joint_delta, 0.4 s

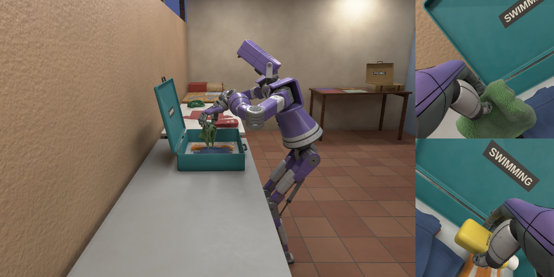R joints 86 50 -66 131 32 -89 71, 491 -130 204, 14 0 -99, 99 0 14, 44, tips 15 17 124, 21 77 125, 4 77 125, -13 76 122. L joints 97 54 -68 138 38 -92 75, 478 139 262, 21 0 -98, -98 0 -21, 5, tips 16 -40 123, 20 -60 126, 3 -59 125, -13 -55 122. Torso joints 427. Base. Camera 519 1840 683, -2 -96 -28, -100 2 -2

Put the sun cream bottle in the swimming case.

R501499500499500499499485t501518497i500489498m500496499r501496499 L500501500499500502499495t502473487i500520492m501509496r500501499 B487459487
